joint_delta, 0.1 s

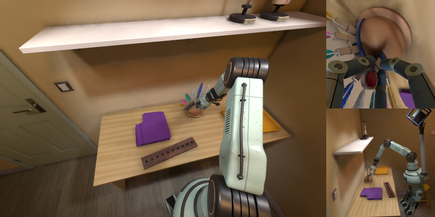R joints 38 51 91 57 23 157, 524 -343 120, 43 1 -90, -37 91 -17, 12, tips 0 -18 146, 6 4 145, -14 9 145. Torso joints 304. Base. Camera 42 179 834, 60 -26 -76, -40 -92 0

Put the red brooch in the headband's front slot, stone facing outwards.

R500500499499500501507t500500500i509505501m499501501
